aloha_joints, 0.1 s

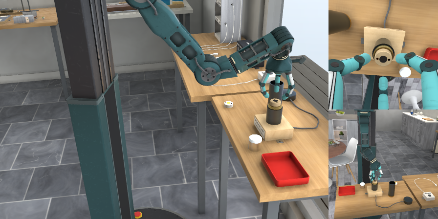R joints -14 30 88 37 -99 124, 526 176 969, 0 -1 -100, -14 -99 1, 54, tips 0 -36 152, 30 18 153, -30 17 153. Torso joints 747. Base. Camera 366 -1100 1579, -18 86 -47, 98 18 -5
[-0.241, 0.525, 1.533, 0.642, -1.720, 2.164, 0.36, 0.000, -0.036, 0.152, 0.030, 0.018, 0.153, -0.030, 0.017, 0.153, 0.747, 0.000, 0.000, 0.000]

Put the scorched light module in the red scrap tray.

[-0.242, 0.511, 1.491, 0.637, -1.675, 2.131, 0.28, 0.000, -0.030, 0.151, 0.022, 0.013, 0.151, -0.022, 0.012, 0.151, 0.747, 0.000, 0.000, 0.000]
